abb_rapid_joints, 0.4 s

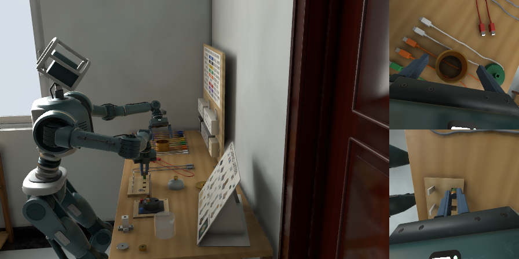R joints 82 18 -97 100 -95 71 -23, 392 26 50, -5 19 -98, 97 26 0, 13. L joints 49 61 -35 53 99 -92 91, 499 489 83, 17 -54 -83, -95 -30 0, 109. Torso joints 372. Base. Camera 440 -1783 805, 11 95 -29, 99 -12 -1
T_ROB_R: MoveAbsJ [81.7,17.9,-97.4,99.9,-95.3,71.1,-22.6], vmax, fine, tool0;
T_ROB_R: g_MoveTo 13.2;
T_ROB_L: MoveAbsJ [49.0,60.5,-35.0,52.9,98.6,-91.8,91.2], vmax, fine, tool0;
T_ROB_L: g_MoveTo 109.4;
Set_torso [372.2];
Set_base [0.0,0.0,0.0];

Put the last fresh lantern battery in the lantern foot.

T_ROB_R: MoveAbsJ [83.1,18.3,-96.3,100.8,-93.8,72.4,-22.3], vmax, fine, tool0;
T_ROB_R: g_MoveTo 8.6;
T_ROB_L: MoveAbsJ [48.9,60.6,-35.0,52.9,98.6,-91.8,91.2], vmax, fine, tool0;
Set_base [-0.2,0.1,0.0];
